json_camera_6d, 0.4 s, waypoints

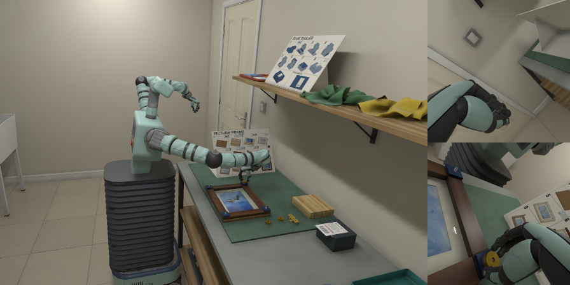R 179 221 1651, -5 94 34, -72 -27 64, 25, tips 13 21 104, 20 59 105, 5 58 105. L -141 -234 2129, -4 94 33, -96 5 -27, 0, tips 12 -36 104, 20 -41 105, 6 -43 105. Base. Camera 1635, 5 -94 -33
{"right": {"position": [0.179, 0.221, 1.651], "rotation": [-0.694, 0.209, -0.689, -0.718, -0.271, 0.641], "gripper": 0.025, "thumb": [0.013, 0.021, 0.104], "index": [0.020, 0.059, 0.105], "middle": [0.005, 0.058, 0.105]}, "left": {"position": [-0.141, -0.234, 2.129], "rotation": [0.269, 0.326, -0.906, -0.962, 0.047, -0.269], "gripper": 0.000, "thumb": [0.012, -0.036, 0.104], "index": [0.020, -0.041, 0.105], "middle": [0.006, -0.043, 0.105]}, "base": [0.000, 0.000, 0.000]}

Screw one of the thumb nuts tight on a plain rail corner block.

{"right": {"position": [0.179, 0.222, 1.649], "rotation": [-0.869, 0.115, -0.482, -0.492, -0.306, 0.815], "gripper": 0.005, "thumb": [0.014, 0.031, 0.102], "index": [0.020, 0.054, 0.104], "middle": [0.005, 0.054, 0.103]}, "left": {"position": [-0.141, -0.234, 2.128], "rotation": [0.269, 0.326, -0.906, -0.962, 0.047, -0.268], "gripper": 0.000, "thumb": [0.012, -0.039, 0.103], "index": [0.019, -0.040, 0.105], "middle": [0.006, -0.041, 0.104]}, "base": [0.000, 0.000, 0.000]}
